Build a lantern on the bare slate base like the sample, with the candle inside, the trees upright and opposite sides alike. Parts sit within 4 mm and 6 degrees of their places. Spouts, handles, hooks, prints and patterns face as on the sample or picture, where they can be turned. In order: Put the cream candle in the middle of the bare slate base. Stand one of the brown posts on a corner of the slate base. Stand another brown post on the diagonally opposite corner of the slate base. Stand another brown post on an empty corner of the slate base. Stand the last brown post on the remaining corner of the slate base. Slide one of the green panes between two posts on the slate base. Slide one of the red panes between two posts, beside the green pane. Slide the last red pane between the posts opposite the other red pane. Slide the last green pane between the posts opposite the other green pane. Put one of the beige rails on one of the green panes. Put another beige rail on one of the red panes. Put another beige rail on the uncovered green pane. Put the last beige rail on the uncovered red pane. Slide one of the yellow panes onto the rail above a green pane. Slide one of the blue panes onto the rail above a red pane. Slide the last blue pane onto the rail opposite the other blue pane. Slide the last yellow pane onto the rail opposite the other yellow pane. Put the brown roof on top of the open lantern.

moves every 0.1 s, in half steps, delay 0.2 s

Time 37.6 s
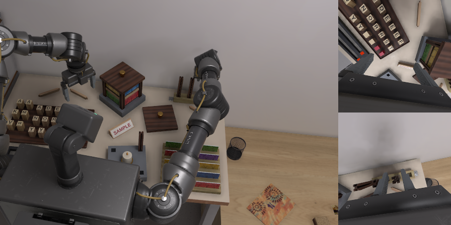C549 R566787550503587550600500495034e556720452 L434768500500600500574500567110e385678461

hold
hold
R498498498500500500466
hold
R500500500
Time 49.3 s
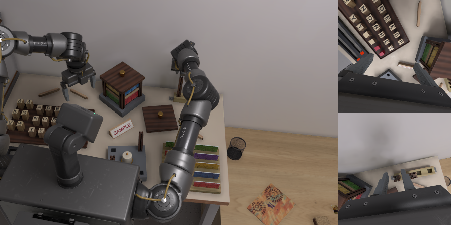C549 R540777551502586550600500495034e546710454 L434767500500600500574500567110e386677461

R500532500
R500544500
R500548500
R500544500
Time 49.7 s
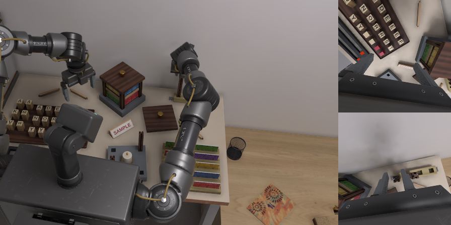C549 R540782551502586550600500495034e547713454 L434767500500600500574500567110e386677461

R500532500
R500516500
hold
hold
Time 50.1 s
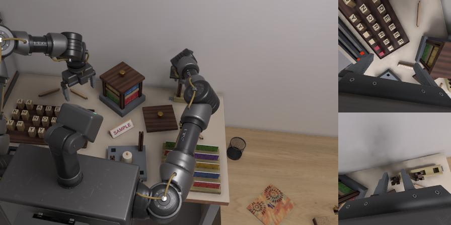C549 R540789551502586550600500495034e548717455 L434768500500600500574500567110e386677461

R500500500500500500466
hold
hold
hold
hold
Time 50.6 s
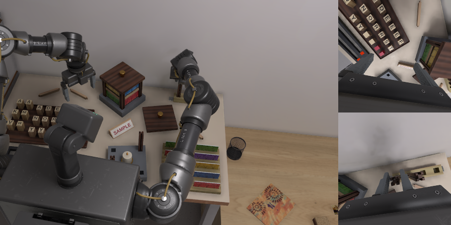C549 R540789551502586550600500495018e547717455 L434768500500600500574500567110e386677461

hold
R500496498
R500478498
R498454498
R490430490
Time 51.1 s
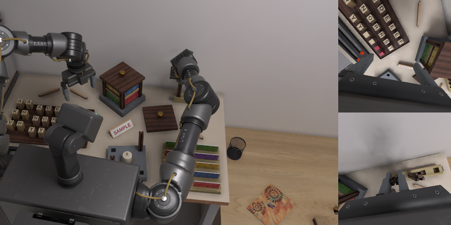C549 R540788551502586550600500495017e548717455 L434768500500600500574500567110e386677461

R477420476
R458438449498498500500
R439466427498496500500
R431490415500496500500
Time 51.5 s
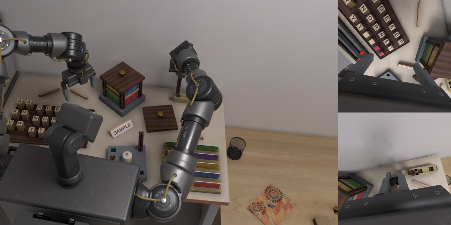C549 R535774546502587550600500495017e550706451 L434768500500600500574500567110e386677461

R426500409500496500500e529466470
R426506409498496500500e518470475
R424506411498496502500e508476483
R424506411498496502500e500478490
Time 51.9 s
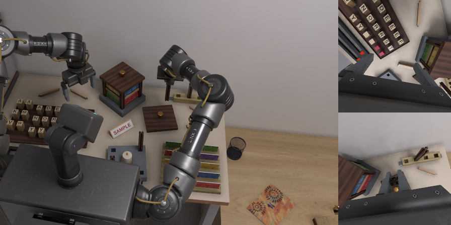C549 R521773528501586551600500498017e556699445 L434768500500600500574500567110e386678461

R426508409498496500500e491478494
R426508411498494500500e482478498
R426508411
R422506410500496502500
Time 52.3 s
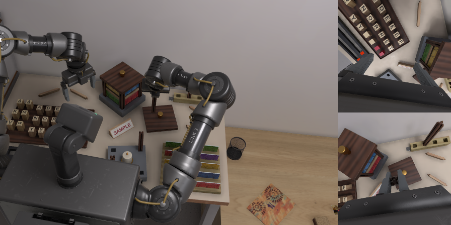C549 R506774509500587550600500501017e555694443 L434767500500600500574500567110e386677461

R422506408500496500500
R424506409498494500500
R426506411e431468505
R426506411498496500500
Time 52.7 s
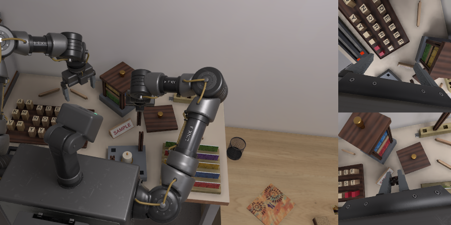C549 R491775491498586550600500505017e546690444 L434768500500600500574500567110e386677461

R424506411500496500500
R430506418500496500500
R438508428500496500500
R458518449
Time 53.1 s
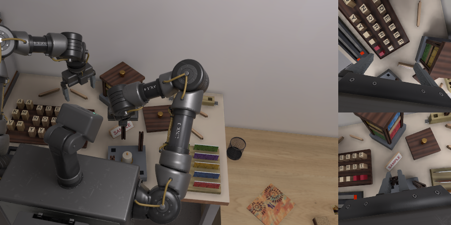C549 R476776473497586550600500507017e528683445 L434767500500600500574500567110e386677461

R478526470
R492522488
hold
hold
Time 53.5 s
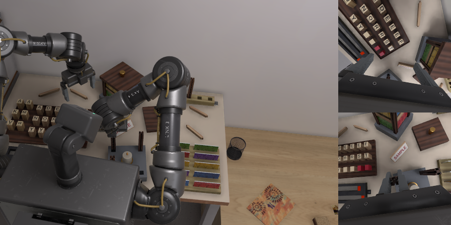C549 R470780465496586550600500508017e518684446 L434768500500600500574500567110e386677461

hold
hold
hold
R500504502500500502500
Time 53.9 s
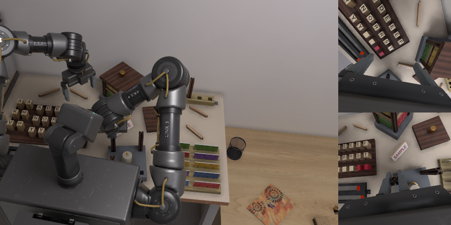C549 R470780465496586550600500508017e518684446 L434767499500600500574500567110e386677461

R500508502
R500512500e493504503
R500516498
R498520500
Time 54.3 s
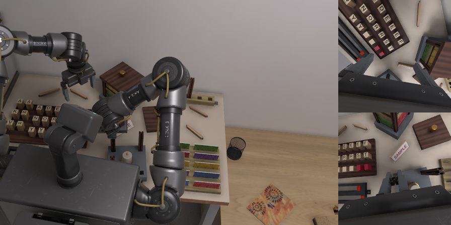C549 R470782465495587550600501508017e518685447 L434767500500600500574500567110e386677461

R500526500
R500530500
R500534500
R500532500
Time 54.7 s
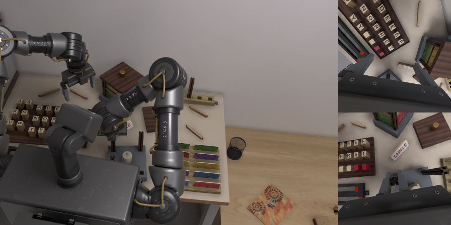C549 R470786465495586550600500508017e516688448 L434767499500600500574500567110e386677461

R500530500
R500520500
hold
R500508500
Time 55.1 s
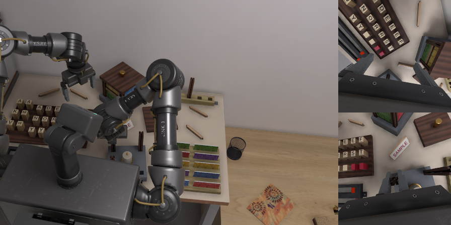C549 R470789465495586551600500508017e514690450 L434767499500600500574500567110e386677461

R500502500
R500500500
hold
hold
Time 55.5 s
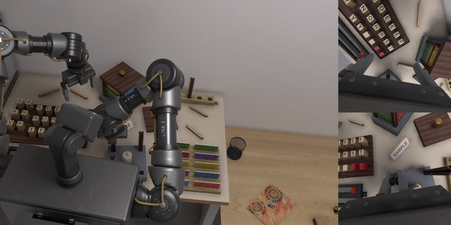C549 R470789465495586550600500509017e515690450 L434768500500600500574500567110e385678461

hold
hold
R500500500498500500517
hold
hold
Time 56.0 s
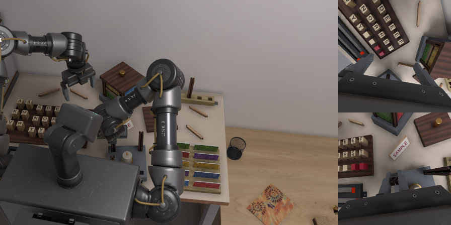C549 R470789465495586550600500509017e515690450 L434767500500600500574500567110e386677461

R500500498500500500500
R500488500
R500466500
R503440503
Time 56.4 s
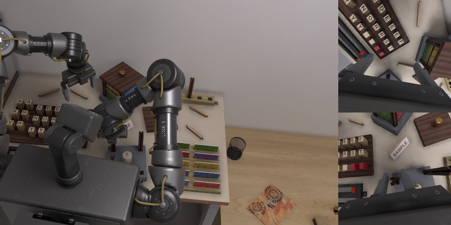C549 R470789465495587550600500509034e515690450 L434768500500600500574500567110e386677461

R509418506
R522408521500502500500e564442453
R540412540e580456455
R558432560500502500500e593482468
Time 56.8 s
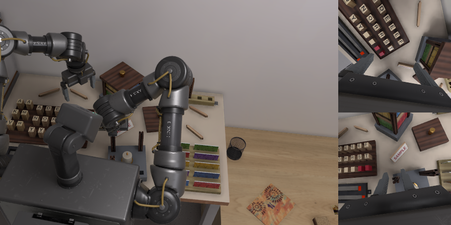C549 R472774467496587550600500508034e524680443 L434767499500600500574500567110e386677461

R573462574500504500500e593510486
R582490580e585528497
R582504582500504500500e578536499
R584510583500504500500e570540500
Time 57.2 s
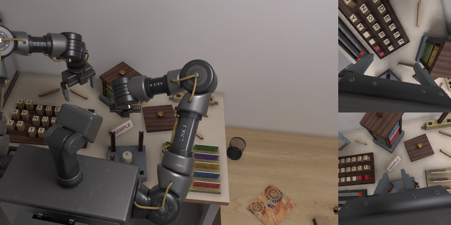C549 R485764481497587550600500506034e542680438 L434767500500600500574500567110e385677461

R584510583500504500500e562540500
R584510583502504500500e553536500
R580512580502504500500
R582512582502504498500
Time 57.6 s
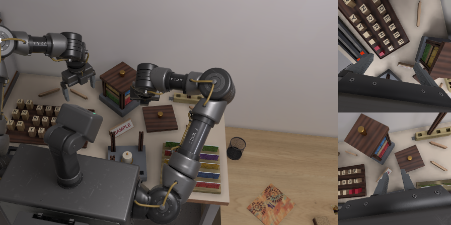C549 R502766499498587549600501503034e556688438 L434767500500600500574500567110e385677461

R582510582500504498500
R580510582500504500500
R580510582502506500500
R580510582
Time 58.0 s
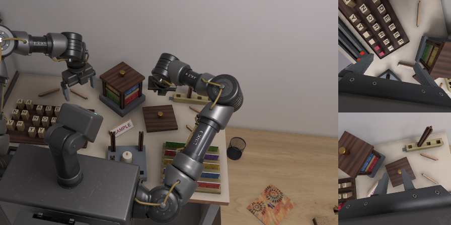C549 R519768516499587549600500501034e562695440 L434768500500600500574500567110e385677461

R581508584502504500500
R580510582500504500500
R579510584500504498500
R574510580502504498500
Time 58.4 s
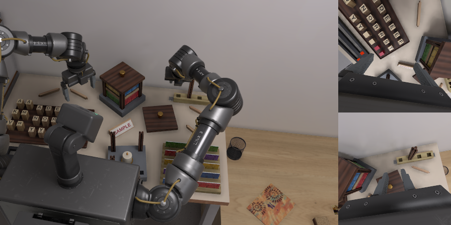C549 R537771533501587549600501498034e562702443 L434767500500600500574500567110e385677461

R569510575
R552516559502504500500
R533524536
R512524519
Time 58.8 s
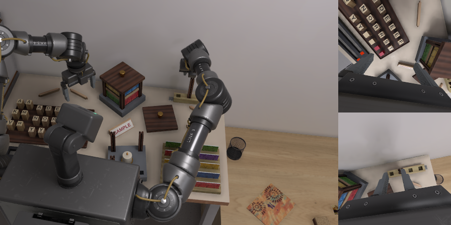C549 R551773548502587549600501495034e553709451 L434768500500600500574500567110e386677461

R503512507
hold
hold
hold
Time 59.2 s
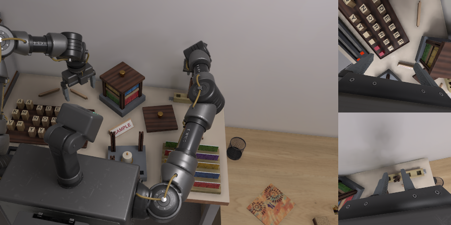C549 R553777550502587550600500494034e551713453 L434767500500600500574500567110e386677461

hold
hold
R500516500
R500532500
R500544500
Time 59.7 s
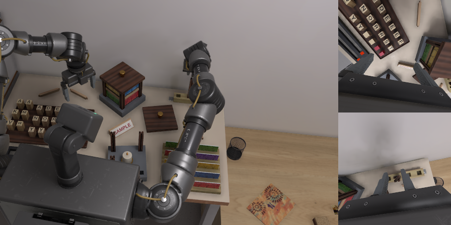C549 R553778550502587550600500494034e551713453 L434767500500600500574500567110e386677461

R500546500
R500544498
R500534500
R498518500
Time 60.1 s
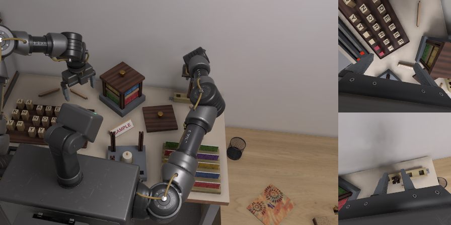C549 R553787550502587550600500494034e553718453 L434768500500600500574500567110e386677461

hold
hold
R500500498500500498466
hold
